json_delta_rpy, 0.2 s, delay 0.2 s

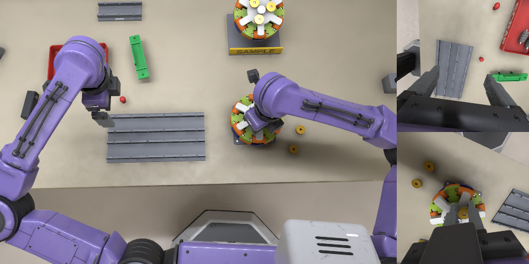R 423 -14 95, -1 0 -100, -57 82 0, 24. L 438 361 177, 0 0 -100, 100 8 0, 94. Base. Camera 142 132 963, 29 1 -96, 5 -100 0

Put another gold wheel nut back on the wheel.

{"right": {"position": {"x": 0.5, "y": 3.6, "z": -0.1}, "rotation": {"roll": 0.0, "pitch": 0.3, "yaw": -23.8}, "grip": 0.22}}
